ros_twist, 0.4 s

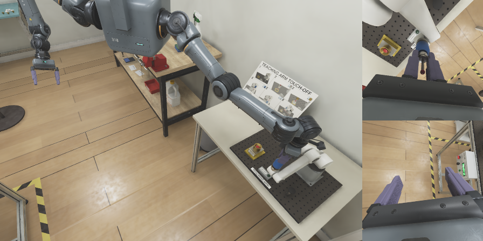R 276 -445 1090, 61 34 -72, 76 -51 40, 94. L 327 816 1031, 0 -1 -100, 99 -16 0, 21. Base. Camera 886 517 1752, -65 -19 -74, -31 95 2

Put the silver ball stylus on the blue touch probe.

right_twist: {linear: {x: 0.000, y: 0.000, z: 0.000}, angular: {x: 0.00, y: 0.00, z: 0.00}}
right_gripper: {position: 0.094}
left_twist: {linear: {x: 0.001, y: -0.001, z: -0.004}, angular: {x: 0.00, y: 0.00, z: 0.00}}
left_gripper: {position: 0.008}
cmd_vel: {linear: {x: 0.000, y: 0.000}, angular: {z: 0.000}}
